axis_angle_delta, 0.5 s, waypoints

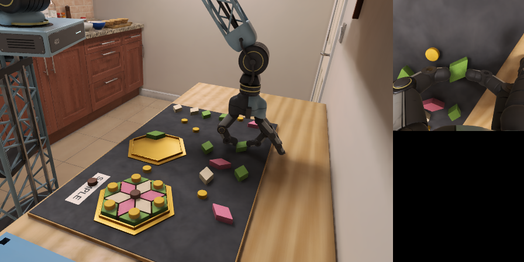R 796 -246 27, 0 -1 -100, 99 -14 0, 26, tips 0 -27 158, 30 119 162, 0 23 160, -30 120 161. Camera 610 -1038 478, 4 89 -46, 100 -2 5

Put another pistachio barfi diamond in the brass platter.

position: -0.4 -0.1 1.8; rotation: 0.33 0.48 -0.81 0.9; gripper: 1.1; thumb: 0.0 0.2 0.0; index: 0.0 -0.8 0.5; middle: 0.0 -0.3 -0.1; ring: 0.0 -0.9 0.7
